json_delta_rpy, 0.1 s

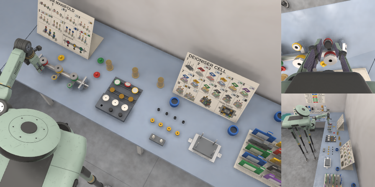R 652 361 90, 0 0 -100, 39 92 0, 37. Base. Camera -63 -516 1771, 38 12 -92, 25 -97 -2

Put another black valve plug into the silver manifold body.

{"arm": {"position": {"x": -3.5, "y": -12.3, "z": 12.4}}}
